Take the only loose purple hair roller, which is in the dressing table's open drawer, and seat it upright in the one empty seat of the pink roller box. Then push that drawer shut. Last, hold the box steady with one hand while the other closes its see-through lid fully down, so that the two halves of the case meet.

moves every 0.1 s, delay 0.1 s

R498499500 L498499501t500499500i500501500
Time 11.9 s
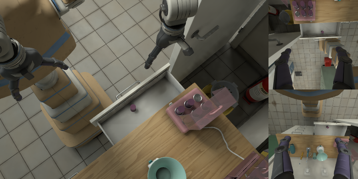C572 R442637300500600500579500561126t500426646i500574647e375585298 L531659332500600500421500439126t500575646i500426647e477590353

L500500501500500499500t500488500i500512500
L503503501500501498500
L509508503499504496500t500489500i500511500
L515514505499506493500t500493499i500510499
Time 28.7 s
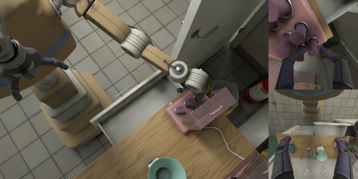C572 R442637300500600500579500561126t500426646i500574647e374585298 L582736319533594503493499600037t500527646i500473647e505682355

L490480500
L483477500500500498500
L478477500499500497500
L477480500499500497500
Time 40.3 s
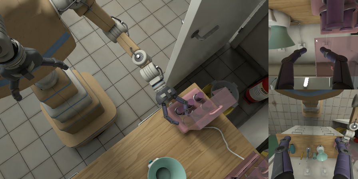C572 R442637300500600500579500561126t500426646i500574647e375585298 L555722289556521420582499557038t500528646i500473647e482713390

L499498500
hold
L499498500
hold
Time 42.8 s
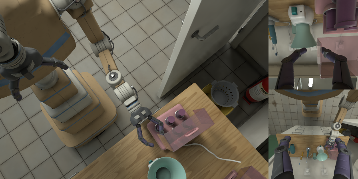C572 R442637300500600500579500561126t500426646i500574647e375585298 L528722267556522420582499557037t500527646i500473647e466718374

hold
R500501499503500499500t500508500i500492500 L496497503
R502503497506500498500t500512500i500488500 L493496508
R505506493511501496500t500511500i500489500 L490494514t500497499
R509508491515501494500t500509499i500490499 L488491518t500503499i500494500
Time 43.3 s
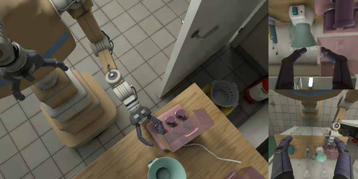C572 R443639299501600506579495561113t500435646i500564647e375586293 L527722269556522420582499557038t500527646i500473647e465719377

R510511490517501494500t500507500i500489500e500507466 L489485518500499501500t500517500i500483500
R511511490518500494500i500489500e499509464 L494479515501498502500t500533499i500471500
R512511490518501493500t500506500i500488500e500513461 L500474511501498503500t500528500i500471500
R511511490518502493500t500506500i500489500 L504473507501498503500t500519499
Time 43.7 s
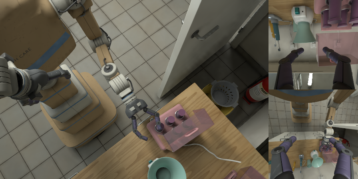C572 R448643295510594532579473556093t500443646i500552647e375590278 L523715276557524421581500558079t500549646i500454648e463720381

R511511491518504494500t500507500i500489500 L505472505502497503500t500507500e504498487
R510511492518505494500t500508500i500488500 L505471504502497503500e505496483
R509511493517507495500t500508500i500488500 L506472503502497503500e509495481
R508510494515509496500t500508500i500495500 L508473501503498503500e513493480
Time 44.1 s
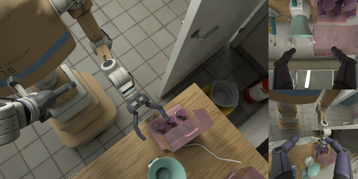C572 R454648292519582554579454541071t500452646i500539647e374597264 L526704278558528424579503561105t500561646i500440647e466718376

R508509496515512497500t500508500i500495500e492520470 L511473500504498503500
R507507498513513497500t500508500i500497500e489518472 L513474498505497502500
R504507499512514498500t500500499i500498500e488515478 L515476495505497502500
R503505500511516499500t500507499i500486497e488511483 L516479493506498502500
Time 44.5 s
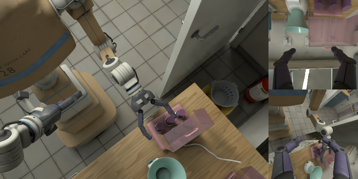C572 R458652291533568565582445517055t500461646i500533647e370604253 L531694277560535428577502564105t500561646i500440647e474713366

R503504501510517501500t500505500i500499500e488510485 L518481492507498502500
R503504502509517501500t500505500e489509487 L519482491507498502500
R502504503509516501500t500502500i500501500e489509487 L520484490507499502500
R502504502510516501500t500502500i500503500e490513486 L521486490508499502500
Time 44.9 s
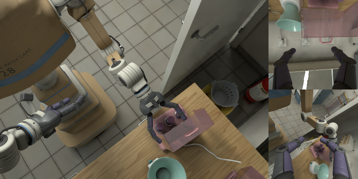C572 R461655291548559564583445489048t500466646i500530647e365608247 L540687273560544433575498566105t500561646i500440647e482705356

R502504502510517501500e491513487 L523491491508500503500
R503505502510517502500 L525495493508502504500
R503504502509516501500 L524500495508504506500
R504505502509516501500 L524505497508504506500
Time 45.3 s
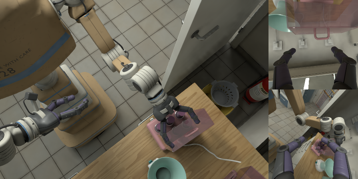C572 R462656291560552560579450464047t500468646i500531646e361611243 L549685270558553438576494565105t500561646i500440647e485698348

R506506502510517501500 L524509497507504506500
R508508502510517501500e502518491 L522511496505504506500
R509509500510516500500e505535485 L519513492504503504500
R511511499511515499500e508550483 L516514489503502502500
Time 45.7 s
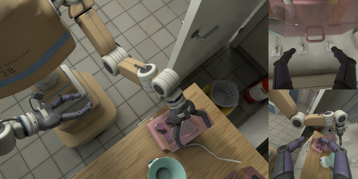C572 R466660291573546551568458440047t500468646i500532646e361616240 L559689268548564440580495559105t500561646i500440647e488688340

R514513497512515499500e511556486 L513515487
R516515495512515498500e512553492 L510515486
R520518494512515498500e515551498 L506510490
R524522493512514497500e515553503 L503506494e502494500
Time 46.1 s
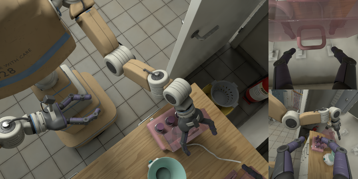C572 R474666289585536539550471418047t500468646i500532646e366642235 L566697261545567441582495558105t500561646i500440647e491681338

R530526490513513495500e516562509 L501502498e503495498
R534529488513512494500e515569516
R535530486513512493500
R534531486513511493500
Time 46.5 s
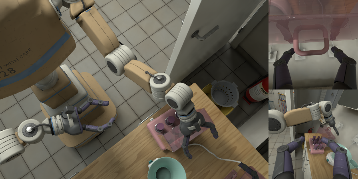C572 R488678284593524529532486406047t500468646i500532646e373668241 L567698260546567441581495558105t500561646i500440647e491681338

R528525489510509494500
R523519491508508495500
R515512494506505496500
R508506496503503497500
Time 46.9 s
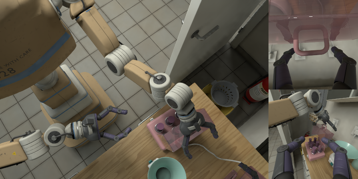C572 R499688280597515520521497402047t500468646i500532646e377678248 L567698260546567441581495558105t500561646i500440647e491681338

R503502498501502498500
hold
hold
hold
